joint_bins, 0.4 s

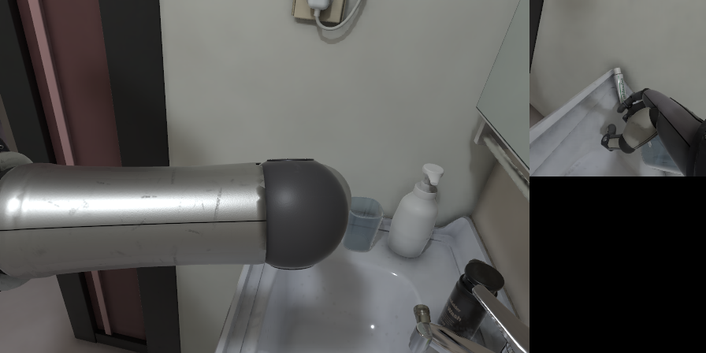R joints 99 36 56 91 91 24 -171, 553 -41 34, 0 0 -100, 69 73 0, 15, tips 14 20 90, 14 59 91, 5 37 62, -9 34 56. Torso joints 757. Camera 149 -480 526, 51 68 -53, 83 -56 8

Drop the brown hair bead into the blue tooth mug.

120 132 140 127 122 135 127 46 128 128 128 128 128 128 128 128 128 128 128 128 128
